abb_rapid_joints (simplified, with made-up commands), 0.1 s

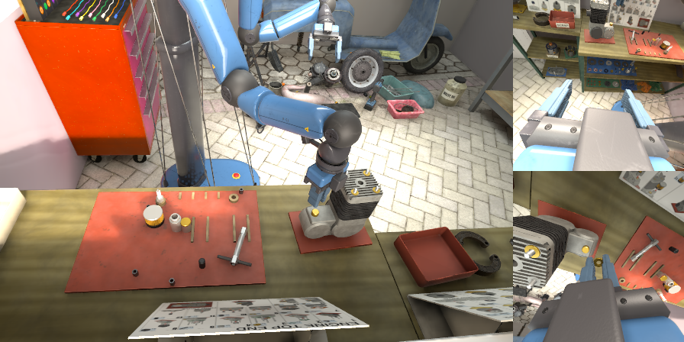R joints 22 35 74 0 -109 3, 589 -423 206, 0 0 -100, -42 -91 0, 17. L joints 30 -6 126 63 -111 -68, 408 189 277, 33 -77 -54, -92 -39 0, 94. Torso joints 775. Base. Camera 612 -946 803, -24 65 -72, 90 43 8
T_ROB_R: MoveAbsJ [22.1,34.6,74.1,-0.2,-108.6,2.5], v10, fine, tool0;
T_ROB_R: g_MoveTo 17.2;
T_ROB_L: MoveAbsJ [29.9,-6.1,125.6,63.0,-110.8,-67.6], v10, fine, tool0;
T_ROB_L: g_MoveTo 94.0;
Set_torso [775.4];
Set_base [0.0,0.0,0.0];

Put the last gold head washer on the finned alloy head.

T_ROB_R: MoveAbsJ [17.8,36.7,75.2,0.2,-111.4,6.4], v400, fine, tool0;
T_ROB_R: g_MoveTo 0.2;
Set_base [-0.1,0.0,0.0];
